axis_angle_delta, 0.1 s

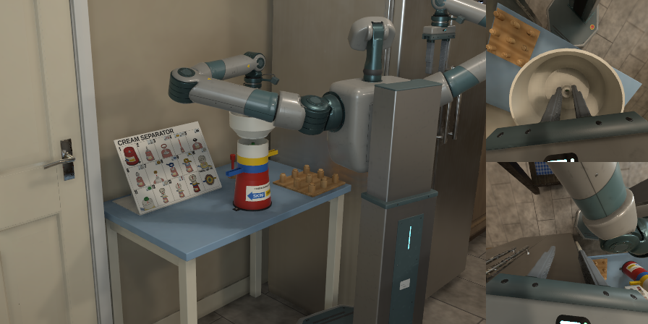R 131 -395 509, 0 0 -100, 0 100 0, 60. L 403 263 294, 0 1 -100, -76 65 1, 25. Base. Camera -1440 1388 883, 82 -48 -32, -51 -86 0

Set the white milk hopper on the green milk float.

right position: 0.1 0.0 0.0; rotation: -0.18 -0.97 0.13 0.1
left position: -0.2 0.1 -0.3; rotation: 0.48 0.88 0.05 0.4; gripper: 1.7
base: 0.0 0.0 0.0
